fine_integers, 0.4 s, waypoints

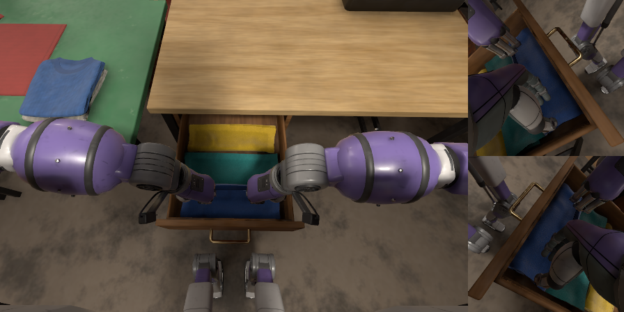R 268 -97 737, 4 -37 -93, 3 93 -37, 34, tips 15 23 124, 21 71 125, 4 71 125, -13 72 122. L 269 113 737, 5 37 -93, 0 93 37, 34, tips 15 -23 124, 21 -71 125, 4 -71 125, -12 -72 122. Base. Head 0 66. Camera 147 0 1287, 41 0 -91, 0 -100 0
26762,-9698,73719,371,30407,-5821,3364,1505,2258,12447,2094,7119,12546,393,7125,12531,-1252,7197,12178,26856,11289,73721,86,30324,5817,3359,1486,-2280,12402,2095,-7138,12549,382,-7139,12516,-1227,-7216,12196,0,0,0,14,11506

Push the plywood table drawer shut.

26317,-10481,80997,542,30695,-2778,3384,1517,2225,12453,2094,7140,12562,392,7049,12486,-1249,7216,12182,28382,13077,81171,-152,30781,2925,3397,1497,-2247,12408,2091,-7132,12551,355,-7100,12538,-1224,-7223,12193,1,-21,0,14,11502
